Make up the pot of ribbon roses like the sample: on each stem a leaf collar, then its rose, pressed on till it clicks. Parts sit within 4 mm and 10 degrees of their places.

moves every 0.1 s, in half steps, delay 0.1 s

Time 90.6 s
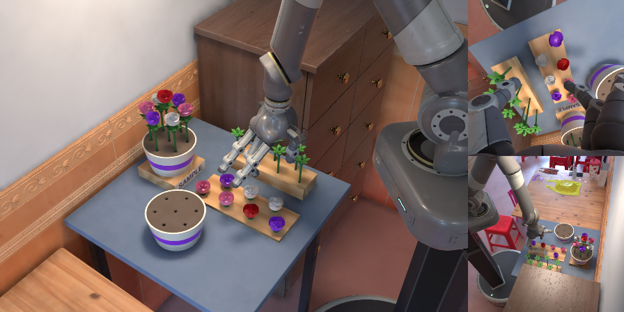C541 R522722498496600498415496448082t500439676i530625657m500544678r470625657e546560470

R512524431t500510500m500495500
R512534437t500510500m500496500
R510544447t500512500
R507552461t500512500
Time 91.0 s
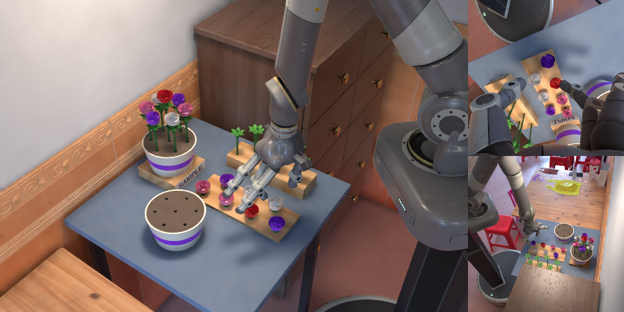C541 R524728483496600498415496447063t500450676i530625657m500537678r470625657e544562470

R504556475t500501500m500498500
R502544487t500502500i500499501m500494499r500497502
R502528496t500504500i500500499m500500499r500501500
Rm500502500
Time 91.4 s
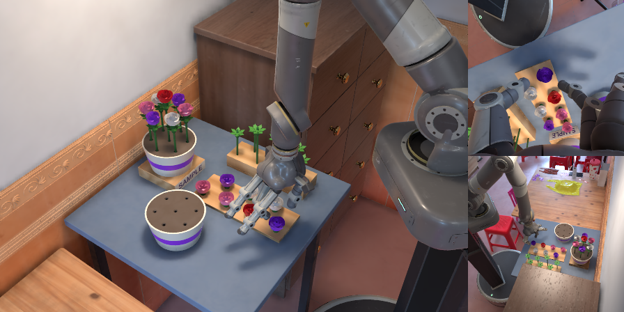C541 R525739478497600498415496447053t500456676i530625657m500533678r470623658e538571482

R500502500t500505500
Rt500502500i500502498m500497500r500499501
Rt500502500i500504496m500501500r500499501
R500502500i500505496m500501500
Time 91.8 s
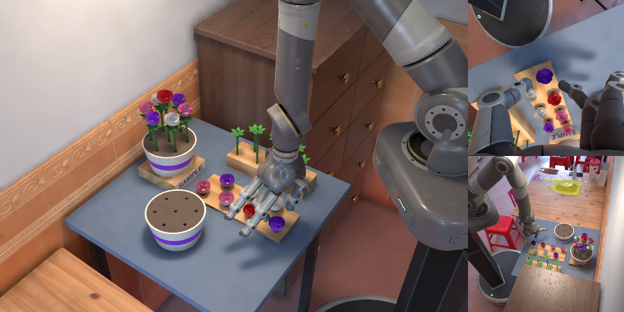C541 R525740478496600498415496447050t500461676i530620661m500534678r470625657e538573484

R500510500
R500520500
R500534500
R499544501
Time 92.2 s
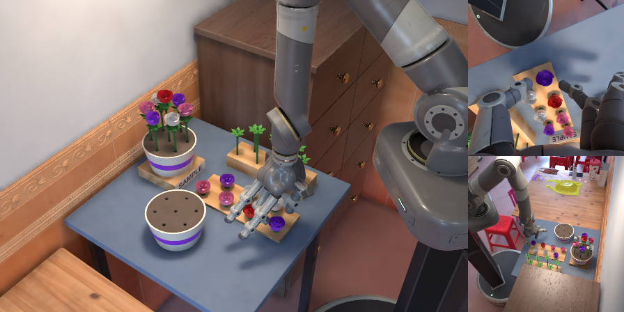C541 R525743478496600498415496447050t500462676i530623659m500535678r470624657e537575487

R499538501i500502498
R500526500
hold
R501502499i500503497
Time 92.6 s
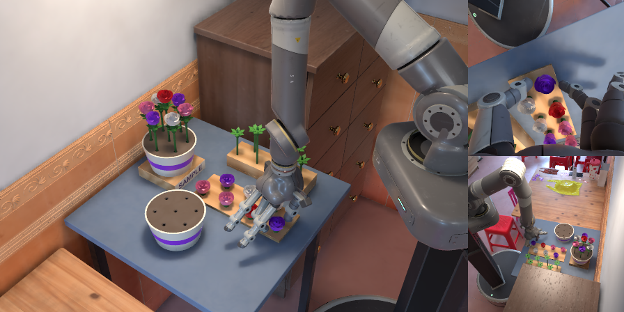C541 R525751478496600498415496448050t500462676i530623659m500535678r470624657e534583494

R500500500
Rt500505500i500502498m500496500
Rt500506500m500495500
hold
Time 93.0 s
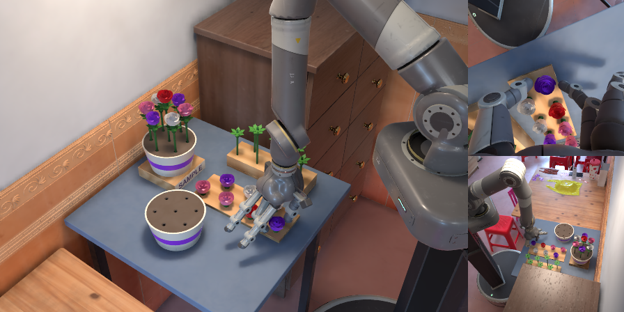C541 R525751478496600498415495447047t500464676i530622659m500534678r470624657e534584494

Rt500501500m500499500
Rt500504499i500502498m500495499r500499501
Rt500503500i500503497m500497500r500501500
Rt500503499i500503497r500499500
Rt500505498i500501499m500493498r500497503
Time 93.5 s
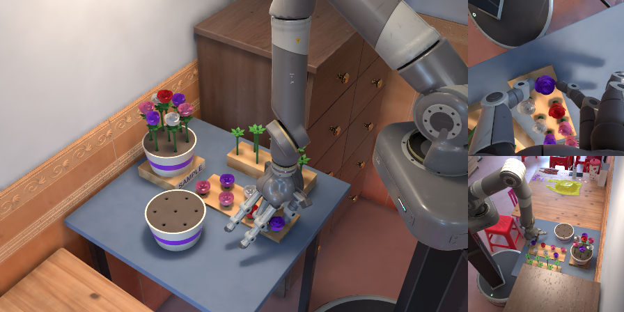C541 R525751478496600498415495447038t500468676i530621660m500530678r470625657e534584494

Rt500508498i500496503m500489497r500493506
Rt500507498i500493506m500489497r500492506
Ri500493505m500489497r500492506
Rt500507498i500495503r500494504
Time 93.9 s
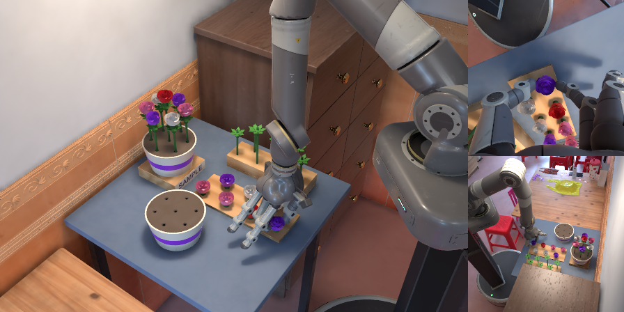C541 R525751478496600498415495447035t500470675i530614666m500528677r470613667e534584494

Ri500496503r500498501
R500498500t500507499i500493504
R500490500
R500478500i500497502r500504497
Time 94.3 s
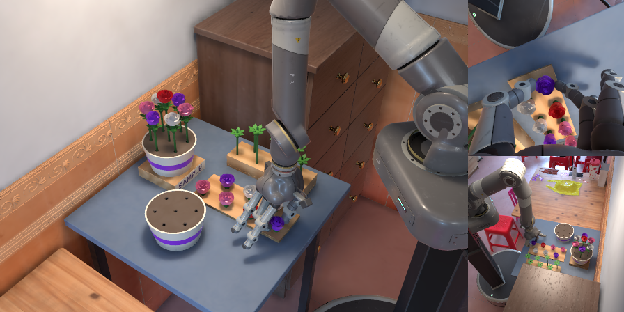C541 R525750478496600498415495447032t500471675i530606671m500526677r470604673e534584494

R501460501t500505499i500495502m500493498
R501442507t500503499i500496502m500495499r500506496
R502426526t500501500i500500499m500497500r500508495
R503418547m500498500r500510493
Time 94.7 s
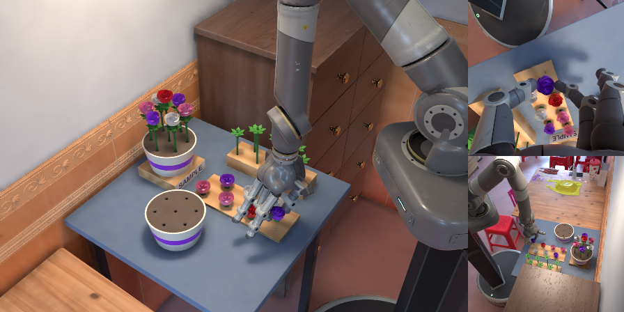C541 R525740480496600498415495447031t500472675i530601674m500526677r470603673e538575487

R507426570t500500501i500507496m500499500r500511492e532442432
R508440588i500508495r500509493e524464456
R506448598i500509494m500501500r500510492e523478481
R508452602t500501499i500508495m500499500r500510492e520486495
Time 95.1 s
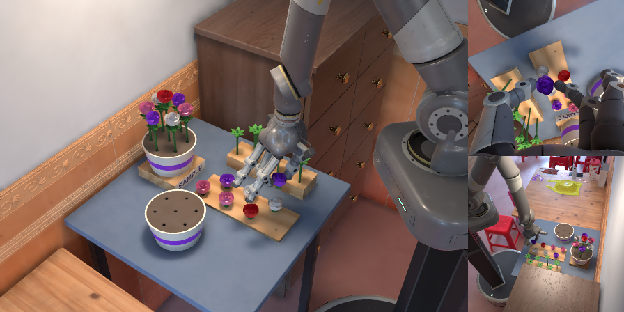C541 R526724496495600497415495447032t500471676i530609669m500527677r470610669e546561475

R508456599i500507495r500510492e517490503
R508458594i500506496e514494509
R507464578t500501500i500504497m500499500r500507494e511496509
R506470562i500503498r500506495e508498509
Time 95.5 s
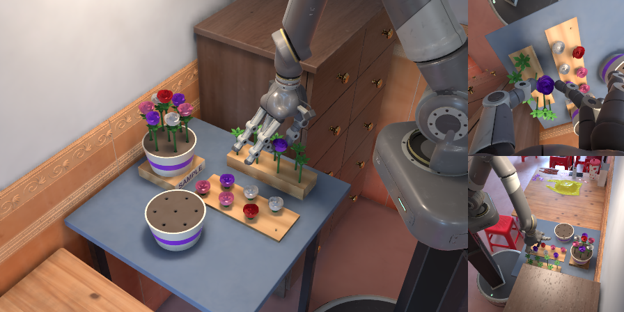C541 R528714517496600497415495447033t500471676i530618663m500527678r470616664e551559475

R504480543i500502498r500506495e504500507
R502490526e501500504
R501496513e501502501
R500498503501500499500i500502499r500503497
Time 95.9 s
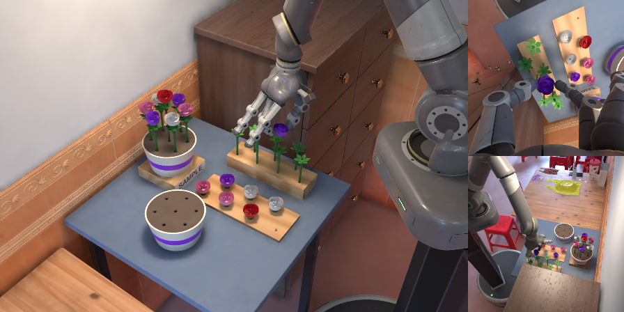C541 R529710526496600497415495447033t500471676i530620661m500527678r470620662e552559477

hold
Rr500503497
Ri500501499
hold
R500504500
